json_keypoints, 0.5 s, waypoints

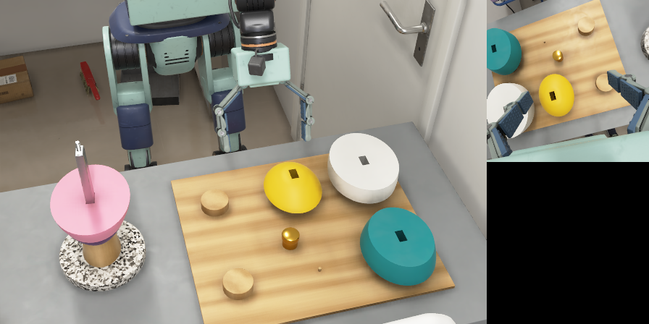R 552 90 168, 45 -2 -89, -5 -100 0, 138. Base. Camera 1441 -178 1065, -68 17 -71, 24 97 0
{"arm": {"points": [498.2, 91.9, 275.7, 555.5, 168.7, 168.6, 548.2, 10.8, 168.2]}, "base": [0.0, 0.0, 0.000]}

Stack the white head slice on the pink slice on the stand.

{"arm": {"points": [462.0, 276.7, 208.4, 528.8, 356.3, 109.2, 528.9, 198.3, 108.3]}}
